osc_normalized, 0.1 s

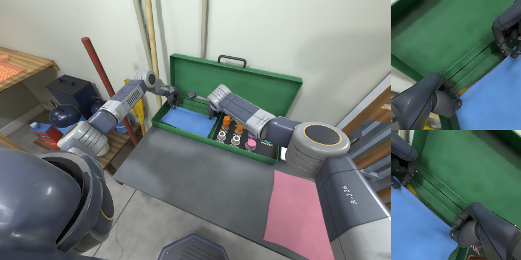R 642 169 36, -2 10 -99, 99 16 0, 0, tips 15 35 124, 17 50 125, 6 44 67, -10 42 59, -21 40 54. L 641 357 36, -2 -10 -99, -98 18 0, 0, tips 16 -37 124, 17 -51 124, 7 -45 62, -10 -43 56, -22 -42 51. Base. Head 22 50. Camera 106 32 587, 59 24 -77, 38 -93 0

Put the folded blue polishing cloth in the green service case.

[0.000, 0.000, 0.000, 0.000, 0.000, 0.000, 1.00, 0.000, -0.010, 0.003, -0.006, 0.013, 0.004, 0.000, -0.003, 0.006, 0.000, 0.000, 0.000, -0.001, 0.000, 0.006, 0.000, 0.000, 0.000, 0.000, 0.000, 0.000, 1.00, -0.002, 0.016, 0.006, -0.003, -0.019, 0.007, 0.000, 0.000, 0.000, 0.000, 0.004, 0.007, 0.000, 0.000, 0.000, 0.000, 0.000, 0.000, 0.000, 0.000]
